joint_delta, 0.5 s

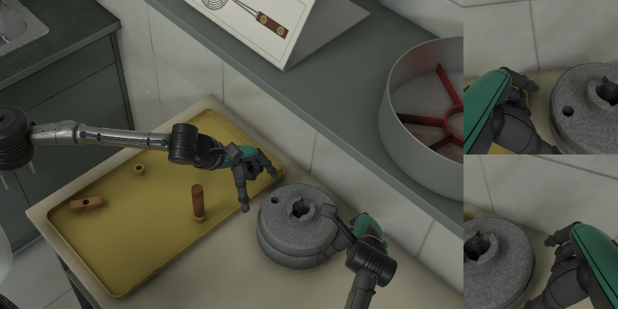R joints 94 70 -90 81 106 -43 21, 618 -351 91, 2 50 -87, 99 -12 -4, 64, tips 12 -6 124, 13 103 124, 7 43 70, -10 40 61, -22 40 55. L joints 93 6 -88 67 59 -51 82, 629 -160 91, -3 -50 -86, -100 -2 4, 65, tips 16 8 124, 16 -101 125, 7 -44 74, -10 -40 65, -22 -39 60. Torso joints 219. Base. Camera 5 -545 1100, 51 37 -77, 58 -81 -1

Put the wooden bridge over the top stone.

R506502505500500489501494t504504500i502493501m500501504r500500505l501499504 L506508506510507491495499t500500500i500499500m500500499r500500501l500500500 B500500500
